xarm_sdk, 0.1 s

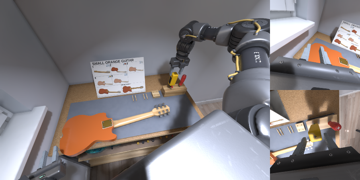R 503 -584 247, 2 -1 -100, -32 -95 1, 60. L 392 225 221, 97 -3 -26, -3 -100 0, 30. Base. Camera 119 -38 748, 58 -32 -75, -49 -87 0
right.set_servo_cartesian([503.4, -584.3, 246.7, 179.6, -1.4, -18.9])
right.set_gripper_position(462)
left.set_servo_cartesian([392.5, 225.5, 221.1, 179.8, -75.1, -1.3])
left.set_gripper_position(232)
base.move(0.0, 0.0, 0.0)

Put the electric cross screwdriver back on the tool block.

right.set_servo_cartesian([477.6, -571.3, 266.4, 179.7, -6.5, -18.9])
left.set_servo_cartesian([392.1, 225.3, 221.4, 179.7, -75.2, -1.3])
base.move(0.1, 0.0, 0.0)
